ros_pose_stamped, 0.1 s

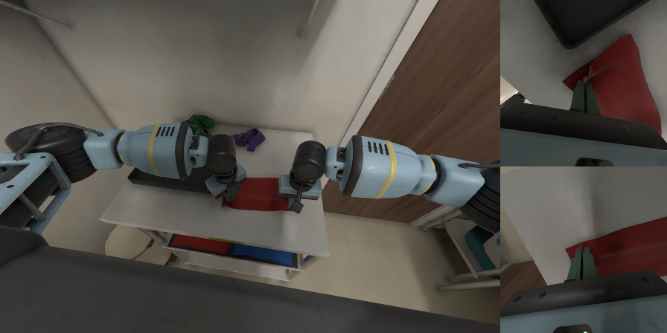R 454 -86 23, -1 0 -100, -3 100 0, 2. L 449 119 23, 0 0 -100, 73 -68 0, 2. Base. Head 8 50. Camera 177 11 517, 64 9 -76, 15 -99 0
right_pose: {position: {x: 0.4542, y: -0.0863, z: 0.0231}, orientation: {x: 0.017, y: -1.000, z: -0.002, w: 0.003}}
right_gripper: {position: 0.0020}
left_pose: {position: {x: 0.4490, y: 0.1193, z: 0.0229}, orientation: {x: 0.916, y: 0.401, z: -0.001, w: 0.002}}
left_gripper: {position: 0.0020}
base: {forward: 0.0000, left: 0.0000, turn_left: 0.000}
head: {pan: 0.146, tilt: 0.867}

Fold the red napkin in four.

right_pose: {position: {x: 0.4544, y: -0.0878, z: 0.0232}, orientation: {x: 0.016, y: -1.000, z: -0.002, w: 0.003}}
right_gripper: {position: 0.0000}
left_pose: {position: {x: 0.4485, y: 0.1197, z: 0.0231}, orientation: {x: 0.915, y: 0.403, z: -0.001, w: 0.002}}
left_gripper: {position: 0.0000}
base: {forward: 0.0000, left: -0.0001, turn_left: 0.000}
